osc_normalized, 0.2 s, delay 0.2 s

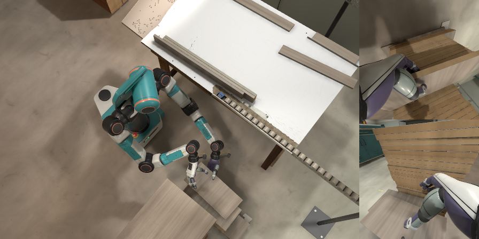R 688 -75 514, 65 2 -76, 4 -100 0, 93, tips 15 -10 122, 21 103 119, 4 105 123, -13 106 119, -28 102 98. L 724 10 341, 47 -88 6, -3 6 100, 28, tips 15 -28 121, 20 -71 123, 4 -71 123, -12 -72 120, -27 -74 108. Camera 941 -359 2439, -29 24 -92, 75 65 -7

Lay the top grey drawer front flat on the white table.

[0.000, 0.000, 0.000, 0.000, 0.000, 0.000, -1.00, 0.000, 0.000, 0.000, 0.000, 0.000, 0.000, 0.000, 0.000, 0.000, 0.000, 0.000, 0.000, 0.000, 0.000, 0.000, 0.101, -0.012, -0.001, -0.010, -0.015, -0.057, 0.41, 0.000, 0.010, 0.002, 0.000, 0.000, 0.000, 0.000, 0.000, 0.000, 0.000, 0.006, 0.000, 0.000, -0.007, 0.001]
